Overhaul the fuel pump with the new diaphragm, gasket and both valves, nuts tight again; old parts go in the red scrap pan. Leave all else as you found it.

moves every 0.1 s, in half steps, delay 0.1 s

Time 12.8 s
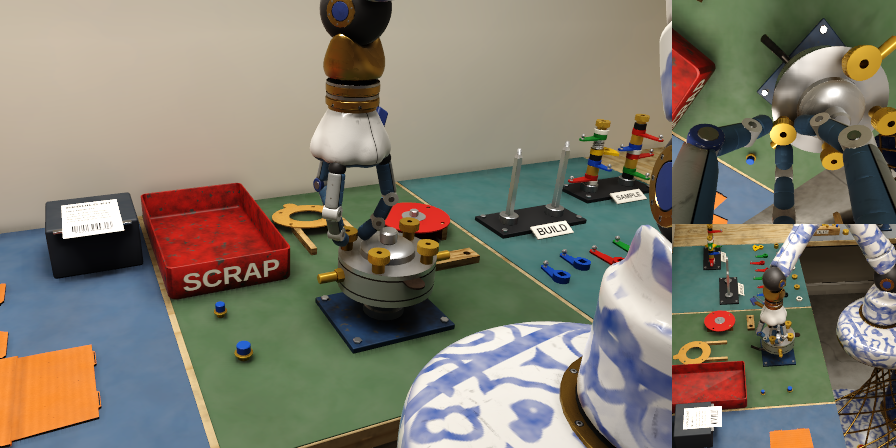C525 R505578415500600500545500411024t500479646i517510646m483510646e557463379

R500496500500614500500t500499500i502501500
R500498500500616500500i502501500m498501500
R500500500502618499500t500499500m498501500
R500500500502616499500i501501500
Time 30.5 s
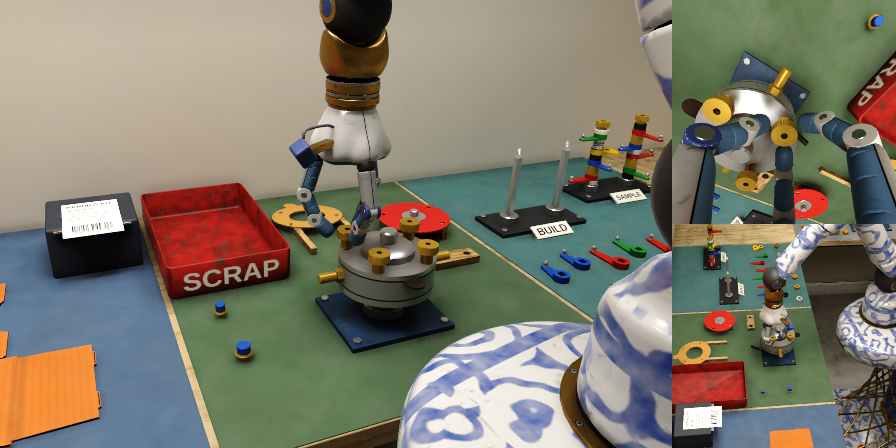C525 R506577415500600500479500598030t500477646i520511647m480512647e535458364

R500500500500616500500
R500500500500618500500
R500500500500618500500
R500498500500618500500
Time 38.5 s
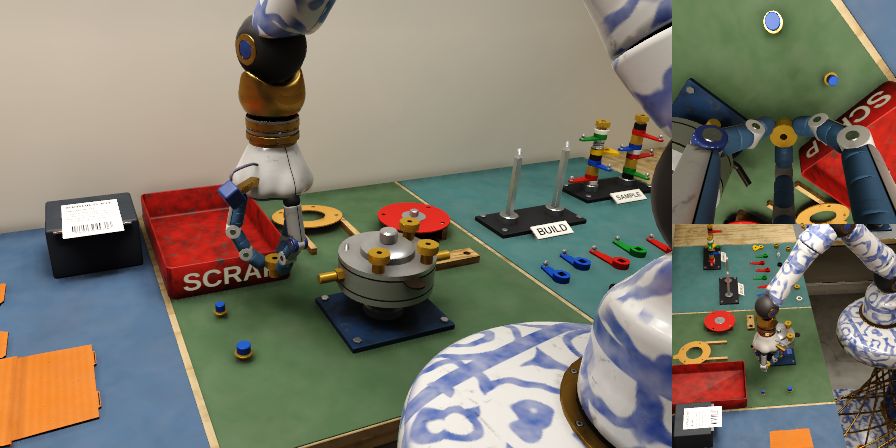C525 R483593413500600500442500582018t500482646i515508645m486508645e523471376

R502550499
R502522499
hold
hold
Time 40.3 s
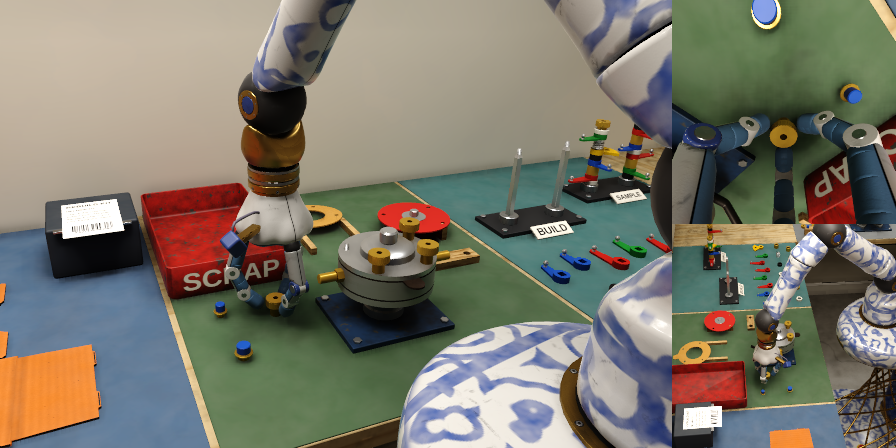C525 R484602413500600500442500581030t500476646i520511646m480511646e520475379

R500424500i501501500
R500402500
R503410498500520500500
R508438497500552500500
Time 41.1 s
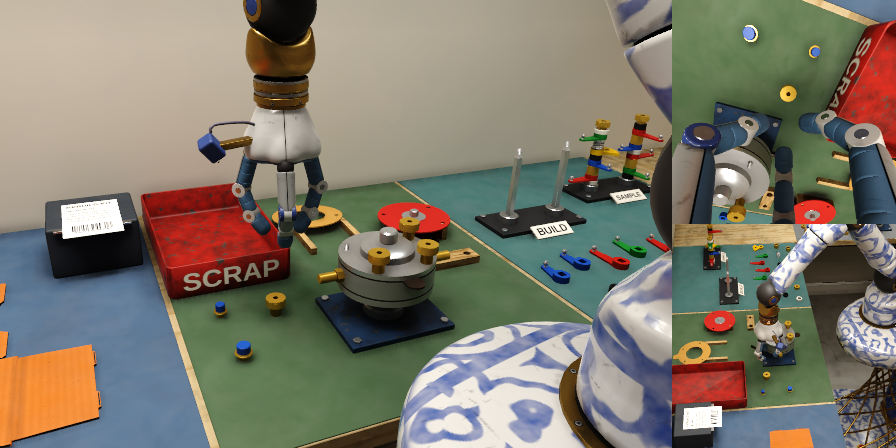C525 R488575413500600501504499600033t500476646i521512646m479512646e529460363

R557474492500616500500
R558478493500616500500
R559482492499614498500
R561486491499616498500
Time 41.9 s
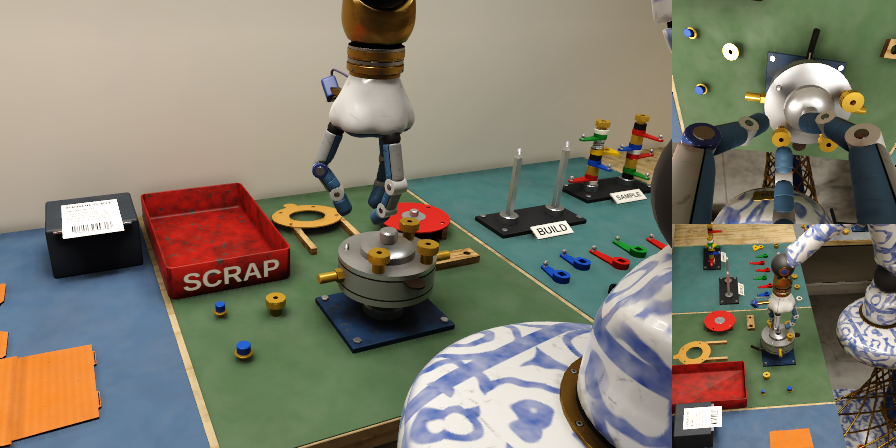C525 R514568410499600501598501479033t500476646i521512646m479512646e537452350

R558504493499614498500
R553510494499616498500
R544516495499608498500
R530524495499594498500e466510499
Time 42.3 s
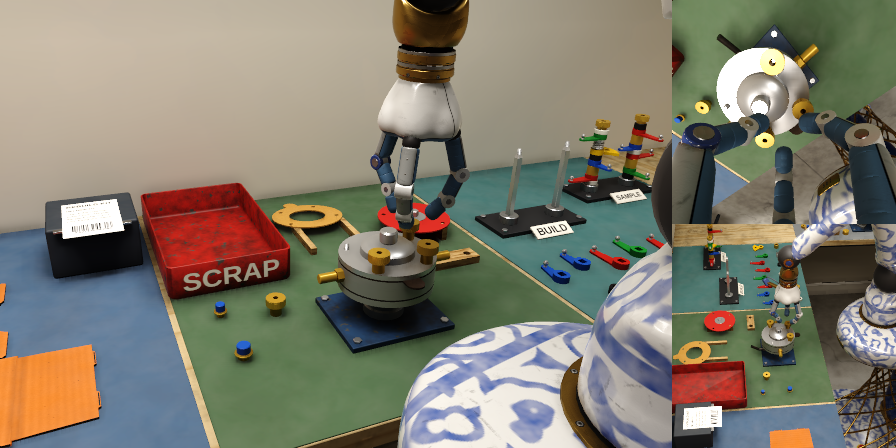C525 R526569408500600500548501412033t500476646i521512646m479512646e538451349

R517532496499568498500e439522502
R504540499502532499500e437526510
R501536502e458520513
hold
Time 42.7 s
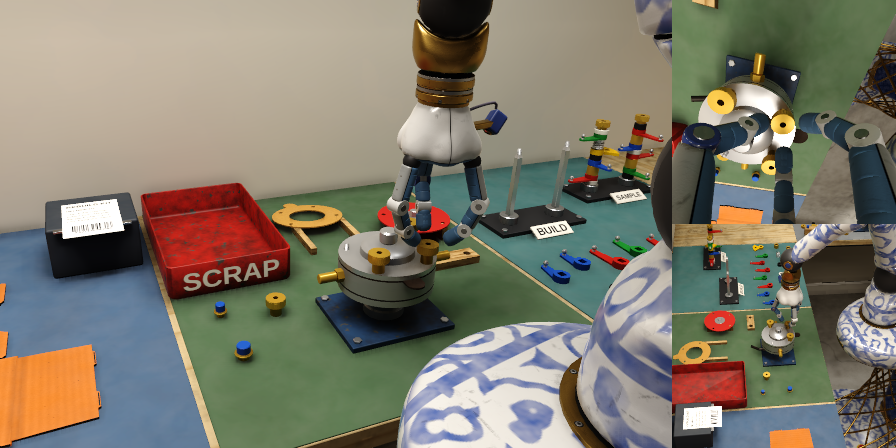C525 R529576408500600501509501400033t500476646i521512646m479512646e527456351

hold
hold
R500500500
Rt500503500i499499500m502499500
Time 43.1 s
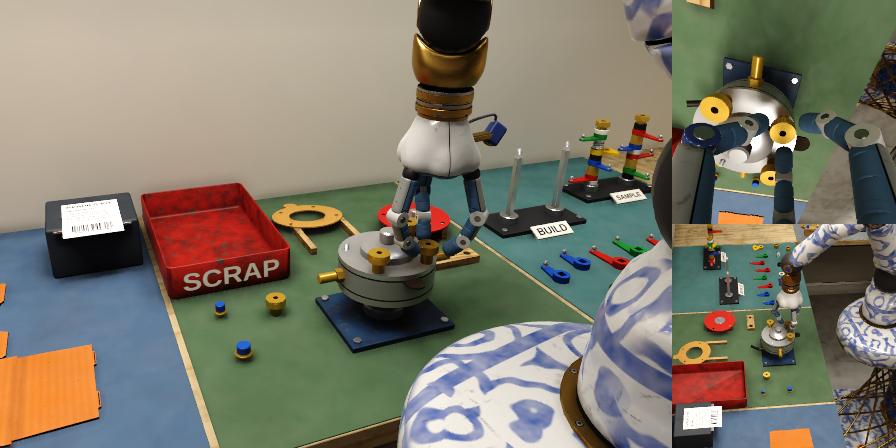C525 R529577408500600501510501400033t500476646i521512646m479512646e527456351

R500502500500496500500t500505500i497498500m504498500
R500502500500492500500e491504501
R500502500500488500500t500505500i497498500m504498500e489506498
R498500501500486500500t500500501i497498500m504498500
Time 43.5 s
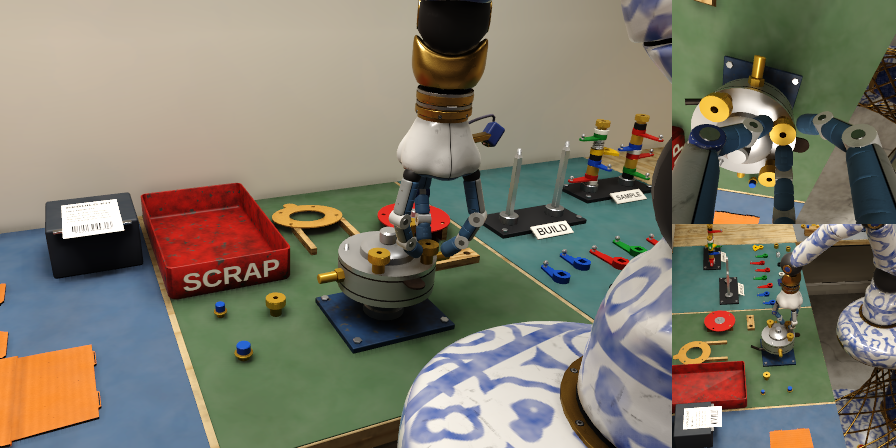C525 R529578408500600501515501401025t500480647i518510646m483510646e525456351

R500498500500484500500t500499500i497498501
R502500499500476500500i497498500
R502500499500440500500t500505498i497499498m503498498
R500500500500402500500t500510496i492496495m509495495
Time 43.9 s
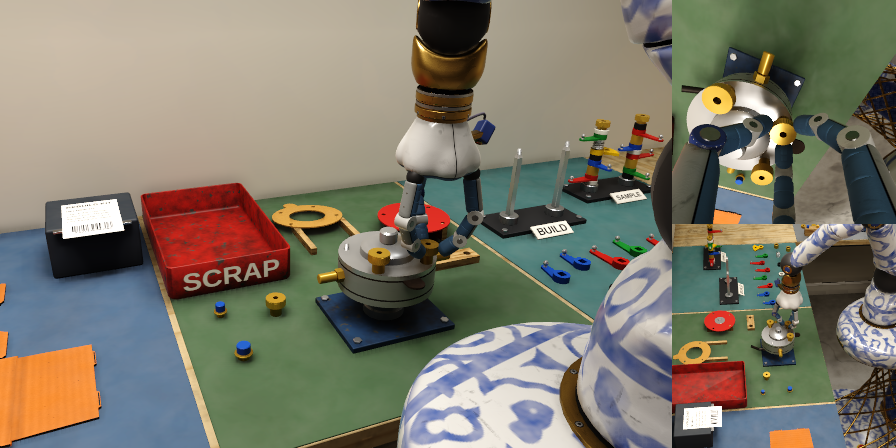C525 R529578408500600501540501408022t500480647i516510647m484509647e527456351

R500500500500386500500t500514494i487492492m514492492
R500498500500382500500t500514494i486489492m516492492
R500498500500380500500t500515494i485488491m517491491
R500498500500380500500t500515493i484487490m517491490
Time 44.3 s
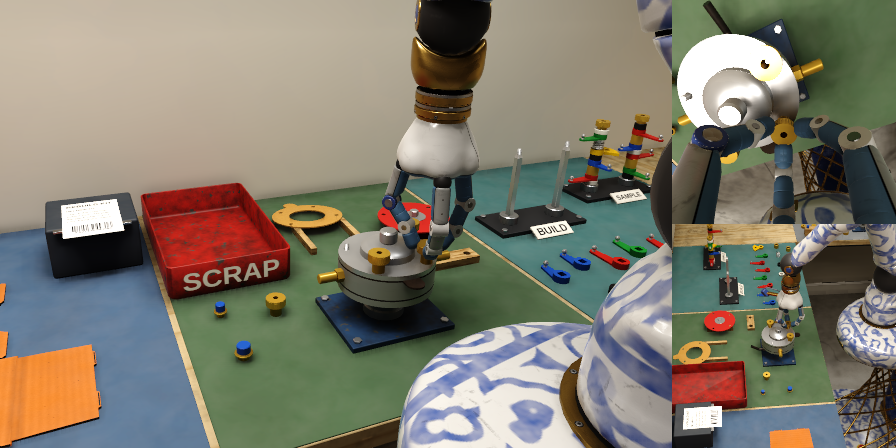C525 R529578408501600501596500472019t500482646i515510646m486508646e534454354

R500498500500382500500
R500498500500382500500m517491490
R500498500500380500500
R500498500498382501500
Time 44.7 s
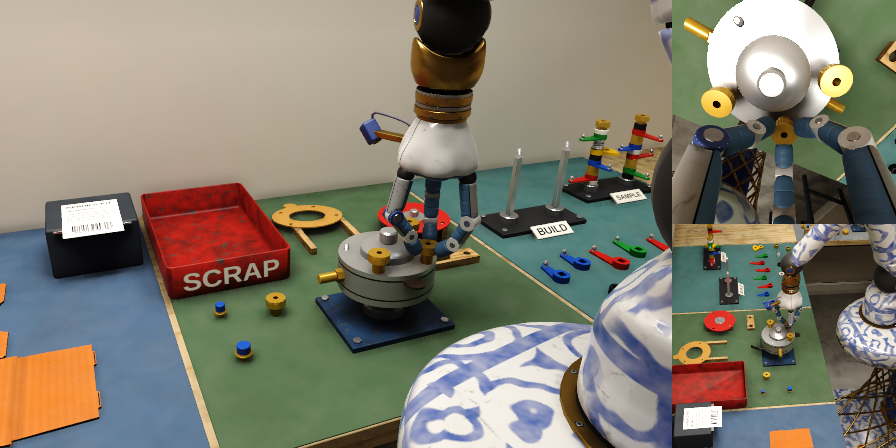C525 R529578408501600501582499557019t500483646i515510645m486508646e539453355

R499498498498382501500
R499498498500382500500
R499498498500380500500
R499498498500380500500
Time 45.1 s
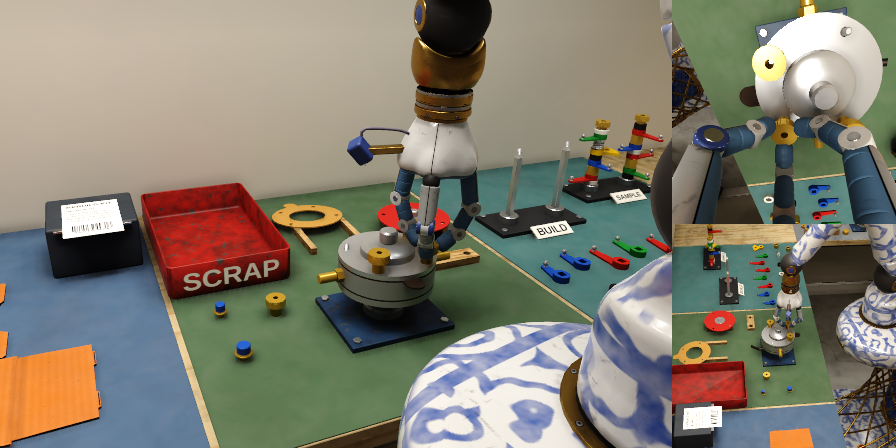C525 R529578408500600501507499600019t500483646i515510645m486509646e544452357

R499498498500382500500i485487490m518491490
R499498498500382500500
R499498498498382501500
R499498498498380501500
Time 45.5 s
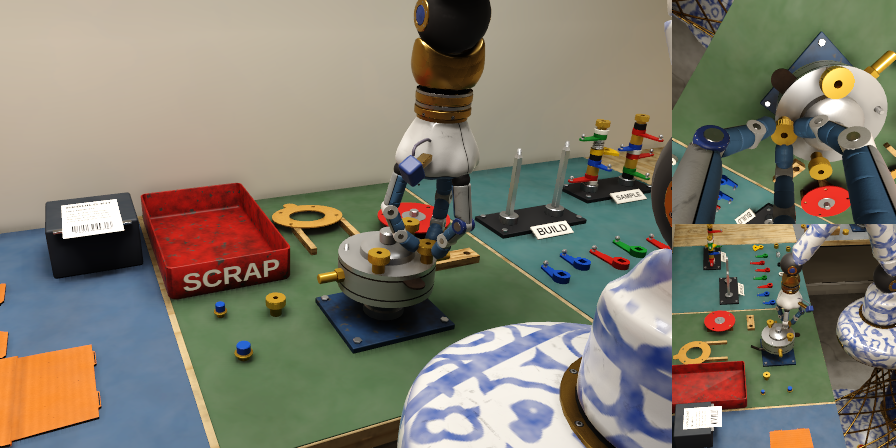C525 R529578408500600501435499576019t500483646i515510645m485509646e546452358

R501498497500380500500
R501498497500382500500
R501498497500382500500m519492489
R501498497500382500500
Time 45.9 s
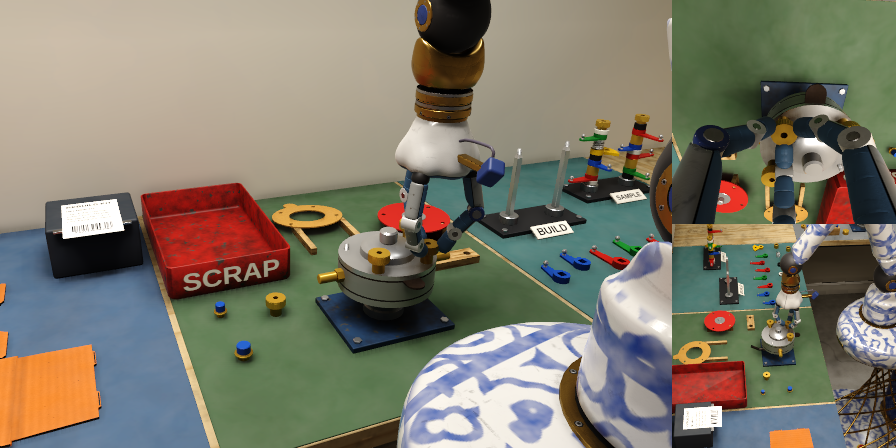C525 R529578408500600500400500497019t500483646i515510645m485509646e550452360

R501498497500382500500
R501498497500382500500
R501498497500382500500
R501498497499382498500
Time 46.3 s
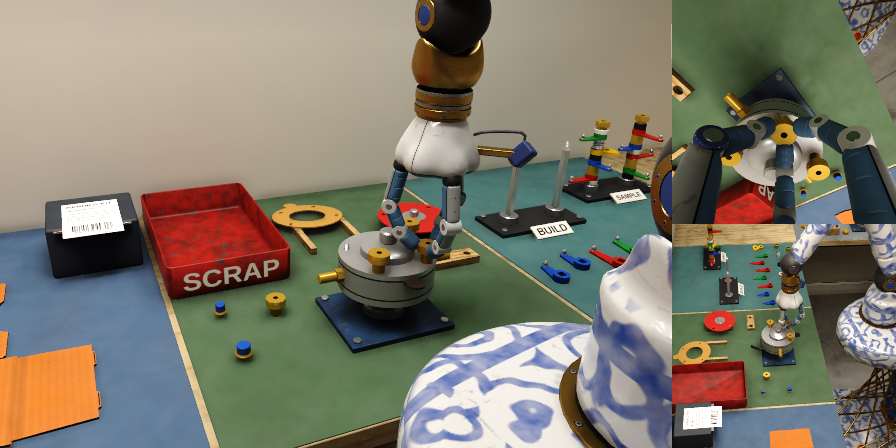C525 R529578408499600501449500414019t500483646i515509645m486509646e555452361

R501498497499380498500
R502498499500380500500
R502498499498382501500e533504514
R502498499498390501500e550510522
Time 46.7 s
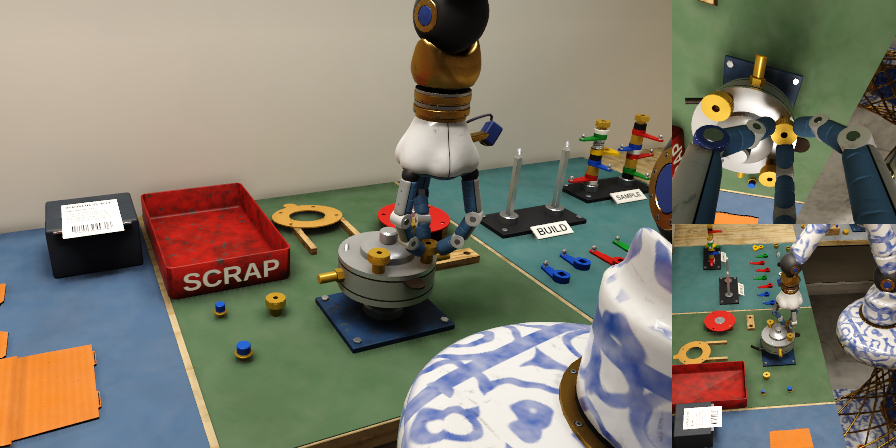C525 R529578408500600500535500406019t500483646i515509645m486509646e560453364

R502498499500432500500e541508516
hold
hold
Rt500513494i487490493m515493492
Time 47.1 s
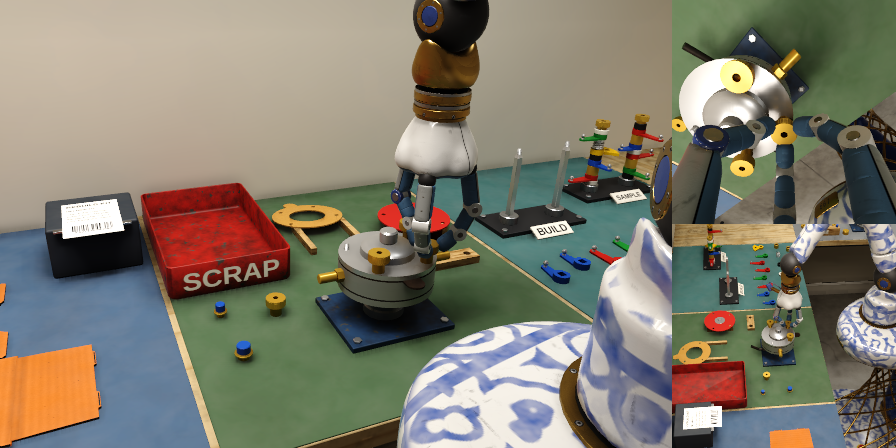C525 R529578408500600500561500421019t500482646i515509646m486509646e565454366

R502498499500500500500t500511495i490492495m512495494
Rt500512494i488491493m514494492
R502498499500504500500t500506498i494495497m507497497
R502498499500510500500t500501500i499500500m501500500
R502498499500520500500t500499500i501500500m499500500e508502502
R500498500500534500500t500499499i501501499m499501499
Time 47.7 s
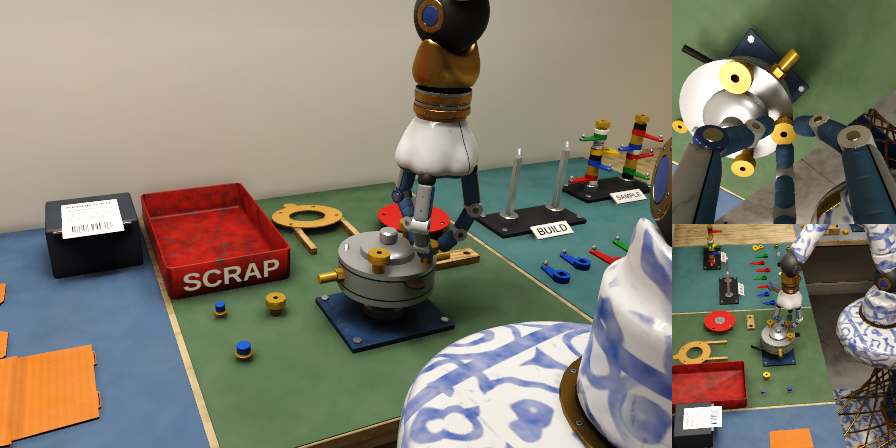C525 R529578408500600500559500419020t500481647i516509646m486509646e565454366

R501498502500560500500t500499499i501501499m498501499
R500498500500590500500t500498499i502502499
R500498500500610500500i501501500m498501500
R500500500500616500500t500498500
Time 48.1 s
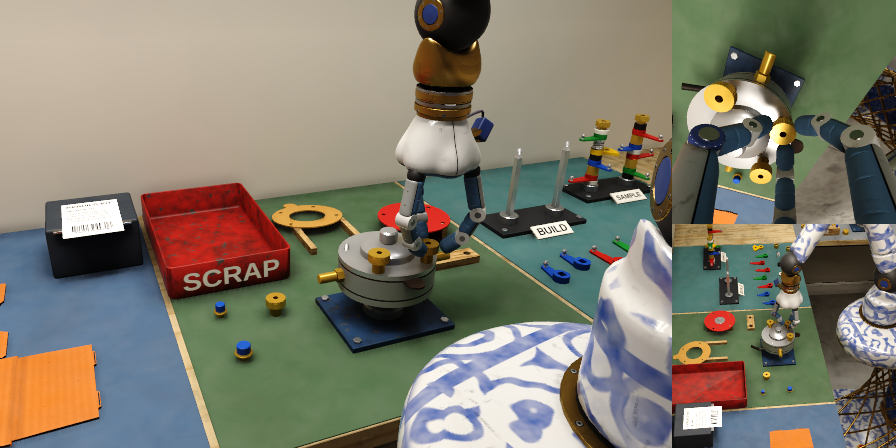C525 R529577408500600500519500402025t500479646i518510645m484511645e564454365

R500500500500618500500i501500501m498501501
R500498500500618500500m498500501
R500498500500618500500i501501501m498500501
R500500500500616500500t500499500
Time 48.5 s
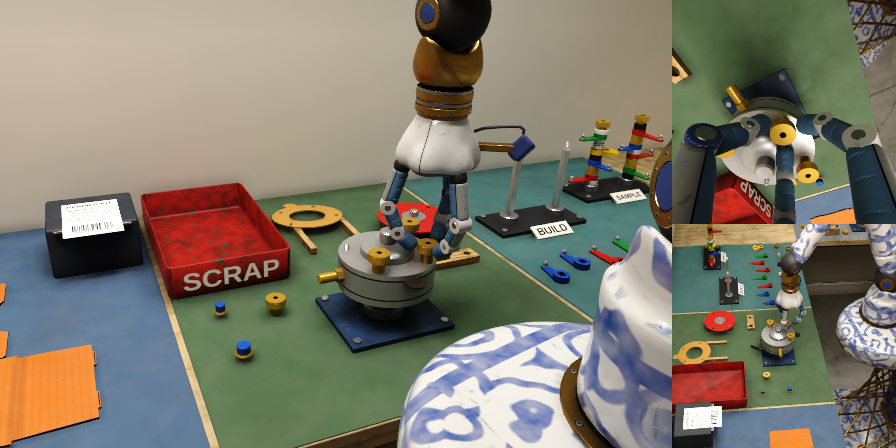C525 R529577408500600500428500431029t500477646i519511646m481511646e557453362

R500500500500618500500i501501500
R500500500500618500500i501500500m499500500
R500500500500618500500
R500500500500616500500
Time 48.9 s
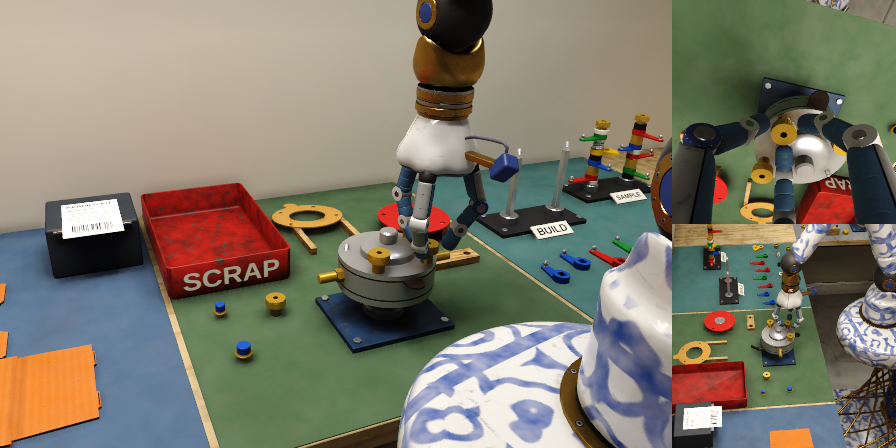C525 R529577408499600500400499500030t500477646i520512646m481511647e554452361

R500498500500616500500
R500498500500618500500
R500500500500618500500
R500500500500618500500
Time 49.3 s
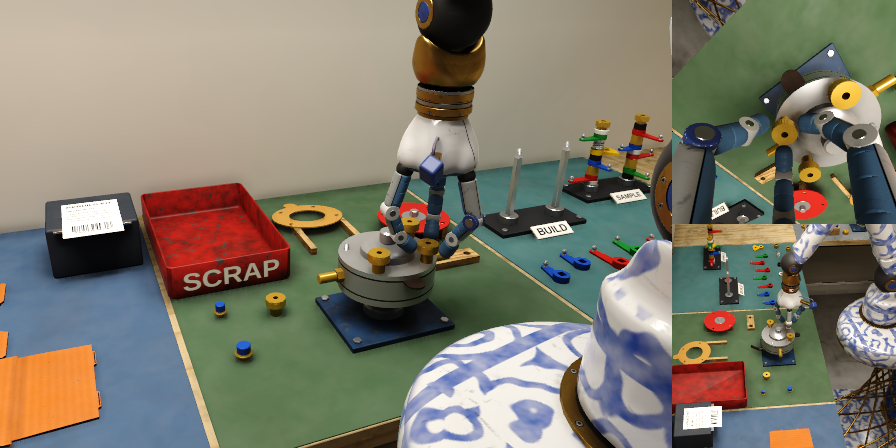C525 R529577408500600501437499577031t500476646i520511646m480511647e551452359

R500500500500616500500
R500500500500618500500
R500500500500618500500
R500498500500616500500
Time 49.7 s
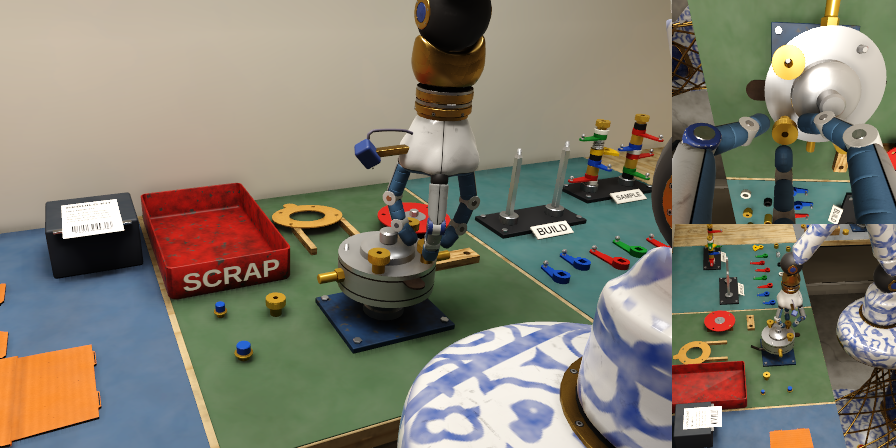C525 R529577408500600501530499595031t500476646i520511646m480511647e546452358

R500498500500618500500
R500500500500616500500
R500500500500618500500
R500500500500618500500
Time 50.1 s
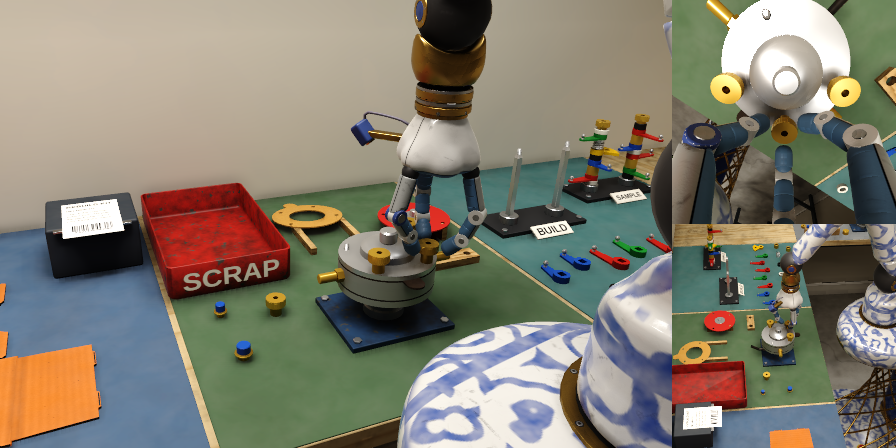C525 R529577408500600500593500538031t500476646i520511646m480511647e542452356

R500500500500618500500
R500500500500616500500
R500500500500616500500
R499500498499616498500
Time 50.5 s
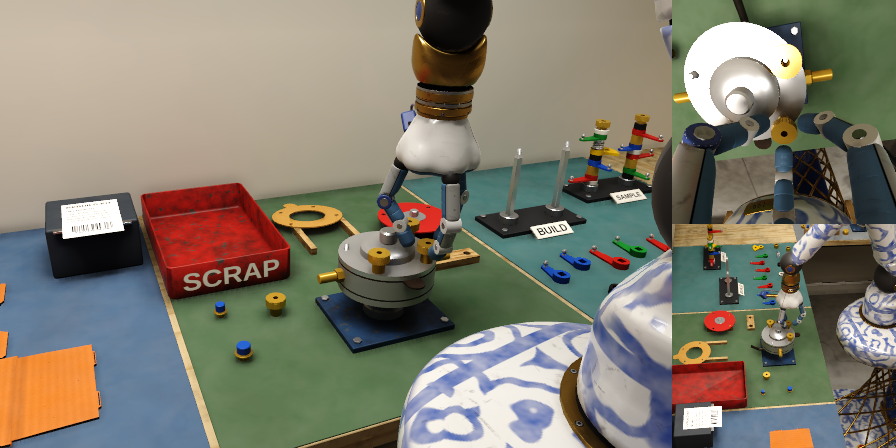C525 R529577408500600500593500462031t500476646i520511646m480511647e539453355

R499500498499618498500
R500502500500618500500e454512485
R500502500500592500500e447514482
R500500500502542499500
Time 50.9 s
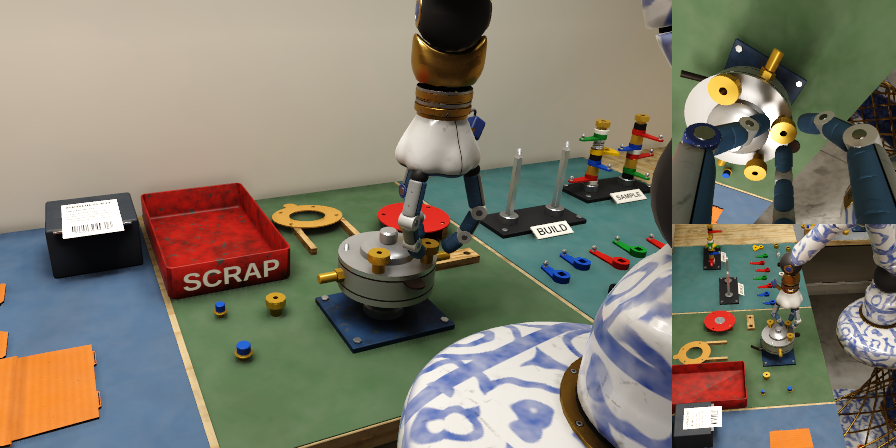C525 R529577408500600500520500402031t500476646i520511646m480511647e530455352

hold
R500500500500500500500
hold
R500500500500496500500t500504500i496498500m504498500
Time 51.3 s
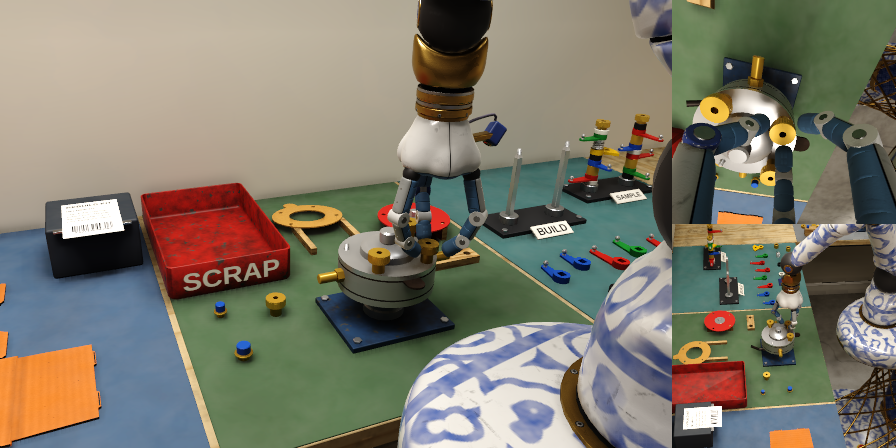C525 R529577408500600501510501401031t500476646i520511646m480511647e529455351

R502502499500494500500e491502501
R500502500500490500500t500504500i496498500m504498500e488504500
R498500501500488500500i496498500m504498500e490504499
R500500500500486500500t500503499i495497498m505497498
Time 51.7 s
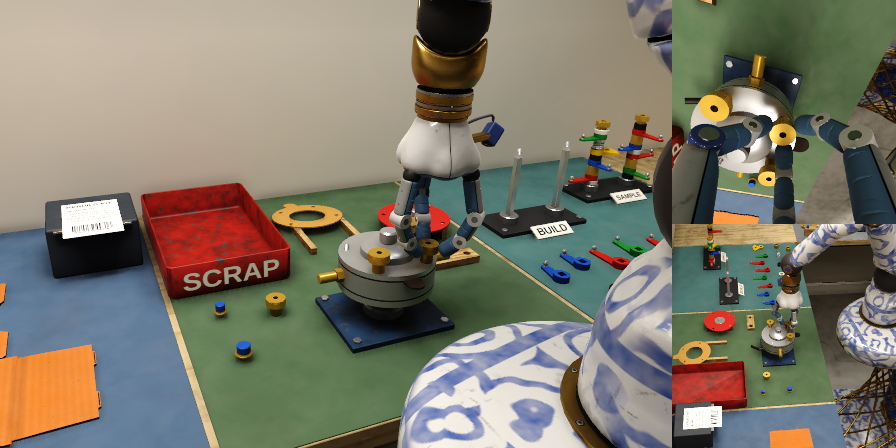C525 R529578408500600501516501401023t500480646i517510647m484509647e527456351

R500500500500482500500t500507496i490494494m510494494
R500500500500460500500t500510496i488492493m512493493
R500500500500420500500t500509496m511495494
R500498500500392500500
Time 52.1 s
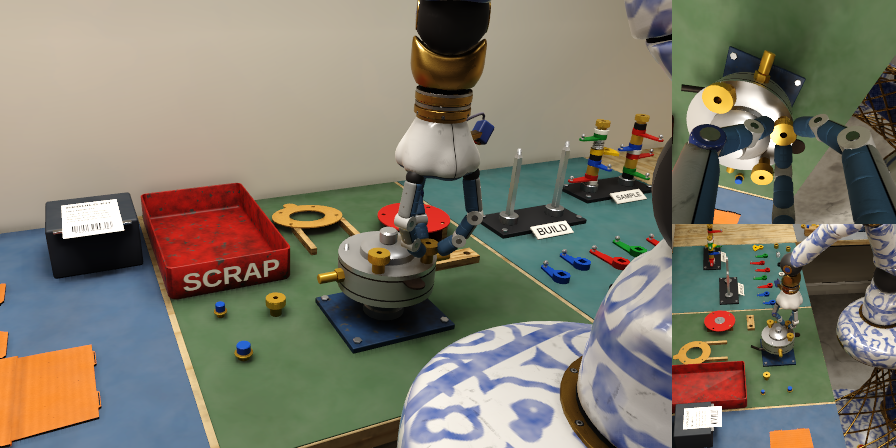C525 R529578408500600501540500408019t500481646i515509646m485508646e529455352

R500498500500382500500t500510495i487491492m512494493
R500498500500380500500t500511495i486490491m514493492
R500498500500380500500t500512494i484489490m516492491
R500498500500382500500
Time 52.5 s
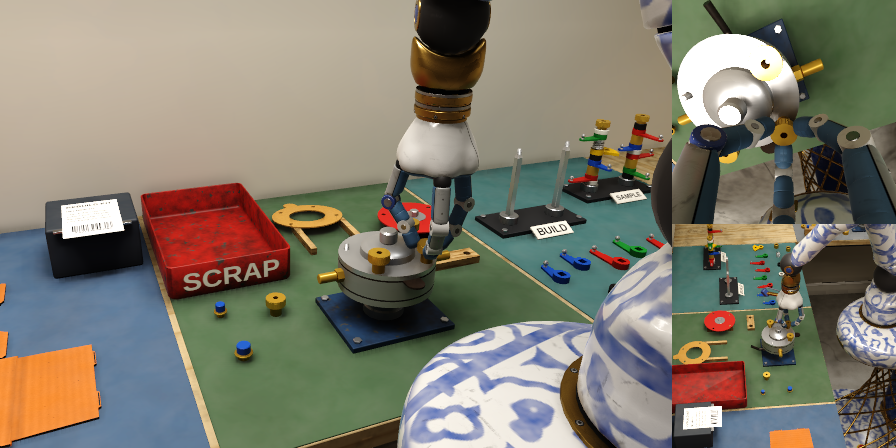C525 R529578408501600500592500462019t500482645i515509646m486508645e534454354

R500498500500382500500
R500498500498382501500
R499498498498380501500
R499498498500382500500
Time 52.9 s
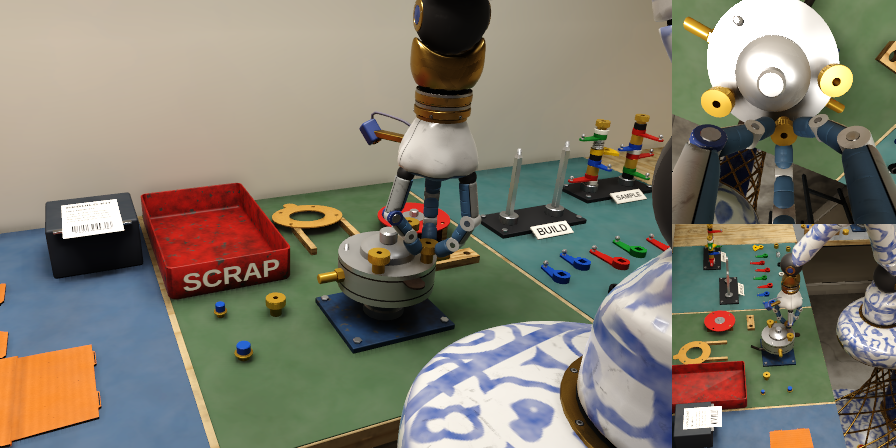C525 R529578408501600501588499548019t500482645i515509646m486508645e539453356

R499498498500382500500
R499498498500382500500
R499498498498382501500
R499498498498382501500
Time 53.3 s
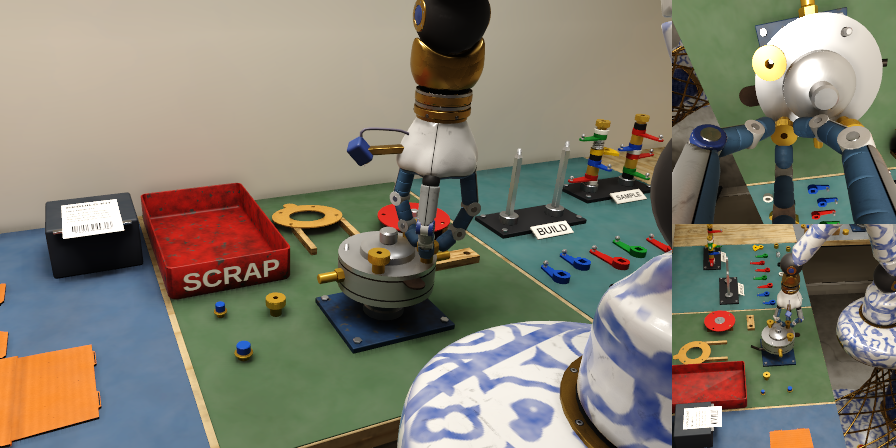C525 R529578408500600501507499600019t500482645i515510646m485508646e545452358

R499498498500382500500
R499498498500380500500
R501498497500380500500
R501498497498382501500i486488490m517493490
